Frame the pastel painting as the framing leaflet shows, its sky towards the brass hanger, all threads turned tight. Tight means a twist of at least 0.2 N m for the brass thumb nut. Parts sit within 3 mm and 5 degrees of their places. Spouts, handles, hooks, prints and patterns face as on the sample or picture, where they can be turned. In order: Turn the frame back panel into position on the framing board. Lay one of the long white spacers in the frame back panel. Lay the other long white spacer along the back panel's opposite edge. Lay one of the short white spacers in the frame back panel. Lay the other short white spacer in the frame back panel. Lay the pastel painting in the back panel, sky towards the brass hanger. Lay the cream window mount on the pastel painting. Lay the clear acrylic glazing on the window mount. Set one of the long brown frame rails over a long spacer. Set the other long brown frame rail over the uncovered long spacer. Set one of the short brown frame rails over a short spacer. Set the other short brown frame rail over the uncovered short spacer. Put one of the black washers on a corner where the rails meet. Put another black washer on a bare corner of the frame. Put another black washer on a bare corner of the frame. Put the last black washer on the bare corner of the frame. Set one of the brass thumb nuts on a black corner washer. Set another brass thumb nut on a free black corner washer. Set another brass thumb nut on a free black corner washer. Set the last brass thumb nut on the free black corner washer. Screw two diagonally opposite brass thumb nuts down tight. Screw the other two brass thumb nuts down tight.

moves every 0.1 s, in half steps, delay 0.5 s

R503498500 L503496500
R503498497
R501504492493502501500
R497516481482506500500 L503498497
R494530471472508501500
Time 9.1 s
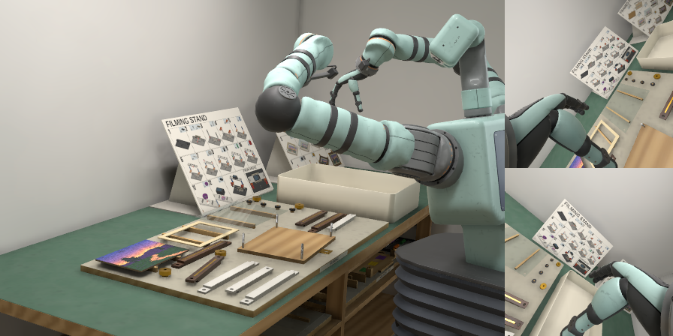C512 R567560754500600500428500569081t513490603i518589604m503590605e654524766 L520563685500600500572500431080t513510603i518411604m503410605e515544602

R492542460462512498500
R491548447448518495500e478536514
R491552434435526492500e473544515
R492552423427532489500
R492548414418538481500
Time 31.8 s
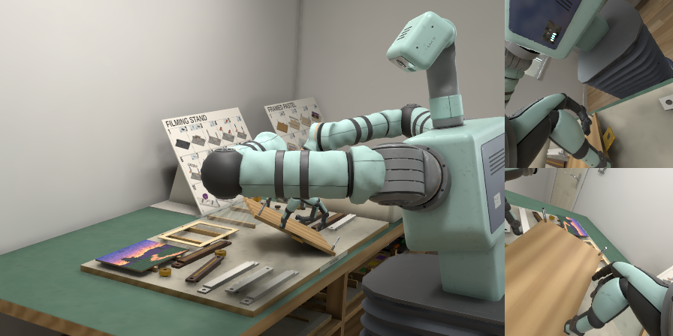C512 R526617693503597476400502497048t512498604i510588603m505529579e613565739 L533618649496597522400498493049t507509603i516474574m504419605e491571571

R467496462497444500500 L538496526504460502500
R464496457497438500500 L543494529503456503500
R462496456498434501500 L543494532504454502500
R464498457498434501500 L543494532504452502500
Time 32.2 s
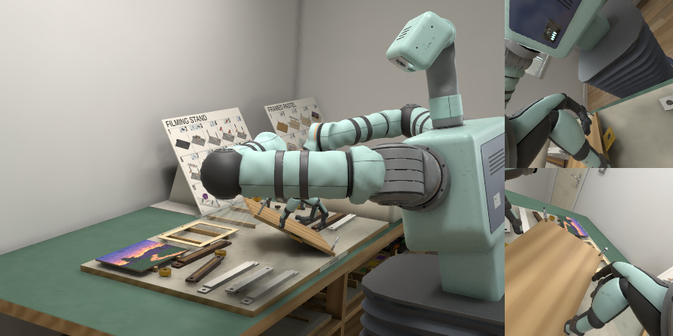C512 R525618693503597477400502495047t512498604i509587603m505529579e612566739 L533618649496597522400498491047t508506603i516474574m504419605e491571571

R465498459498434501500 L544494530504452502500
R465496462498434501500 L543496529504452502500
R463498463498436501500 L543498526504450502500t478500493
R463506466498438501500 L543506526503450500500t482498494
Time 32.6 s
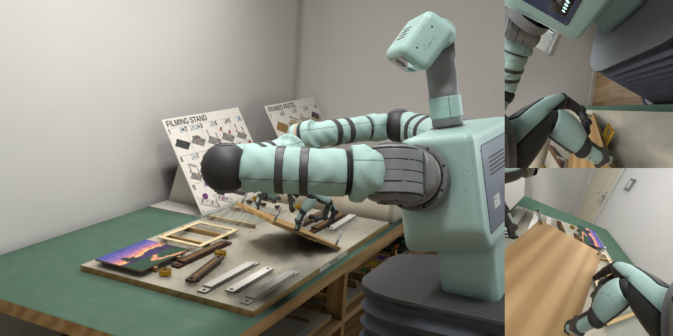C512 R518617689511597478407502463049t512498604i509590602m505529578e602570737 L541618653488597520408497460042t513501605i516474574m504419605e491567573

R463526469498440501500i506495501 L544528523503452500500t488496495
R468542472500448503500 L538544520503458500500t495496497
R483546483501470502500i502498500 L523544512503476500500
R496538493501488502500 L511536504501492502500
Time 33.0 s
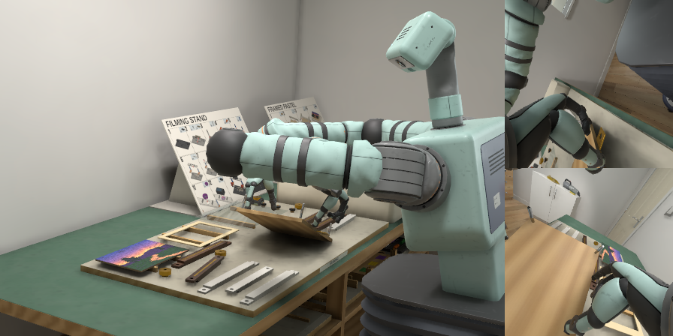C512 R509617682519597484433502426048t512498604i512588604m505529579e584575728 L551618659481597515431498428038t500498603i516474574m504419605e493563583

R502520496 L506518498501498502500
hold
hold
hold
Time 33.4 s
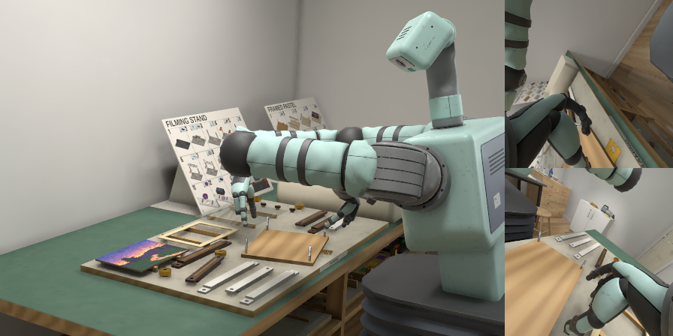C512 R501623676524597492470500405044t512498604i520580606m505529578e567579711 L559624664477597508462498408035t483494597i516474574m504419605e499567599

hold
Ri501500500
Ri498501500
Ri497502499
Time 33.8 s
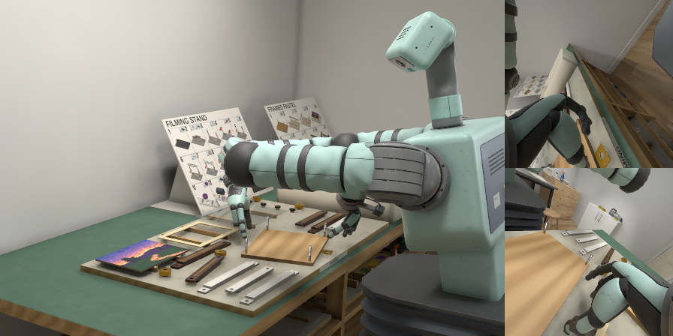C512 R500629675524597494475500403044t512498604i521579606m505529578e565582708 L560629664476597508465499406034t482494596i516474574m504419605e500572601

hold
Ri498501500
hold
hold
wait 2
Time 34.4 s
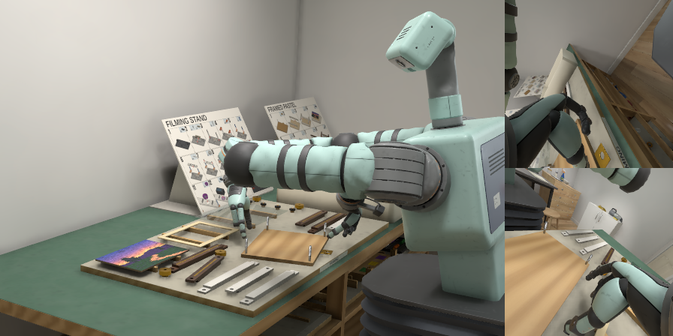C512 R500629675524597494475500403044t512498604i520580606m505529578e565582708 L560629664476597508465499406034t482494596i516474574m504419605e500572601

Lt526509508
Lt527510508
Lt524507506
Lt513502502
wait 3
